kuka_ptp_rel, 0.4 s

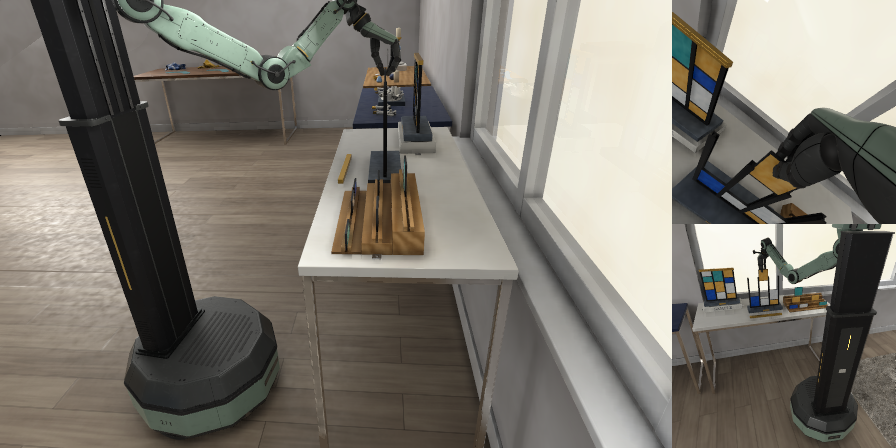R joints -42 52 79 -20 -95 23, 670 465 1172, 4 0 -100, 98 18 4, 0, tips 20 47 149, 28 67 150, 5 66 149, -16 66 145. Torso joints 710. Base. Camera 876 -1089 1381, -23 86 -46, 97 23 -5

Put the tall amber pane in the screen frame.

PTP_REL {A1 -0.25, A2 -6.15, A3 -2.77, A4 -0.75, A5 8.44, A6 3.92}
GRIP(0.0)
